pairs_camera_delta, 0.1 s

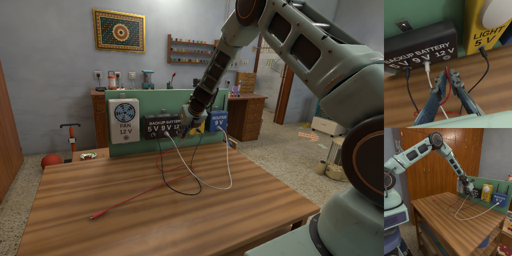R -44 27 948, -32 54 78, 90 -9 43, 12. Base. Camera 470, 6 -94 -33

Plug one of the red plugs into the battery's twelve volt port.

position x=-1 y=-7 z=+12 rotation rx=+0.2 ry=+0.5 rz=+0.1 grip=-12 | base forward=+0 left=+0 turn_left=+0.0
